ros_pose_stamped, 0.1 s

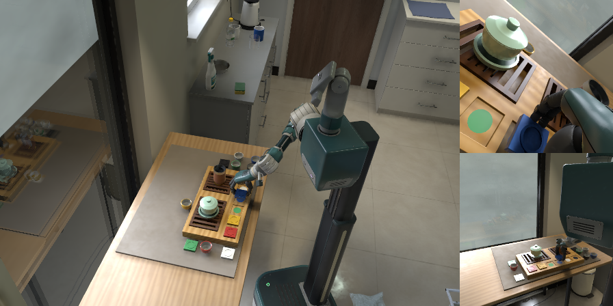R 274 -256 89, 1 -1 -100, 90 -44 1, 46, tips 15 16 124, 23 77 125, 6 77 125, -10 43 56, -22 42 51. Base. Camera 703 1066 1538, -20 -73 -66, -97 23 4
pose: {position: {x: 0.2742, y: -0.2564, z: 0.0887}, orientation: {x: 0.849, y: 0.528, z: 0.002, w: 0.007}}
gripper: {position: 0.0464}
thumb: {thumb_x: 0.0150, thumb_y: 0.0157, thumb_z: 0.1244}
index: {index_x: 0.0231, index_y: 0.0772, index_z: 0.1252}
middle: {middle_x: 0.0062, middle_y: 0.0772, middle_z: 0.1253}
ring: {ring_x: -0.0100, ring_y: 0.0431, ring_z: 0.0558}
little: {little_x: -0.0218, little_y: 0.0420, little_z: 0.0508}
base: {forward: 0.0000, left: 0.0000, turn_left: 0.000}

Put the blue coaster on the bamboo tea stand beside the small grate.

pose: {position: {x: 0.2741, y: -0.2562, z: 0.0869}, orientation: {x: 0.849, y: 0.528, z: 0.001, w: 0.008}}
gripper: {position: 0.0312}
thumb: {thumb_x: 0.0164, thumb_y: 0.0408, thumb_z: 0.1194}
index: {index_x: 0.0221, index_y: 0.0645, index_z: 0.1232}
middle: {middle_x: 0.0060, middle_y: 0.0652, middle_z: 0.1223}
ring: {ring_x: -0.0101, ring_y: 0.0433, ring_z: 0.0556}
little: {little_x: -0.0212, little_y: 0.0413, little_z: 0.0510}
base: {forward: -0.0001, left: -0.0001, turn_left: 0.000}
